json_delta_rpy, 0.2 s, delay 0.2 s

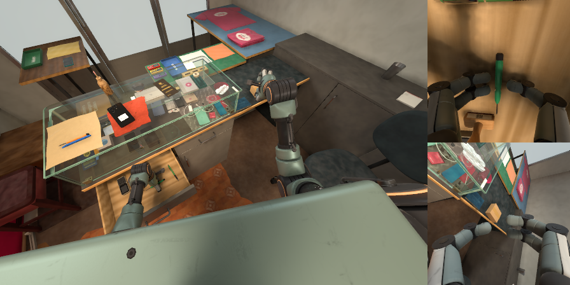R 630 -319 466, 84 -17 -52, 47 -28 84, 22, tips 0 -20 130, 12 19 131, -12 19 131. L 421 277 5, 2 1 -100, -92 -40 -3, 24, tips 0 21 130, 12 -20 130, -12 -20 130. Base. Camera 121 -13 877, 51 -10 -85, -19 -98 0

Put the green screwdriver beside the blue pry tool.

{"left": {"position": {"x": -0.1, "y": -0.2, "z": -0.4}}}
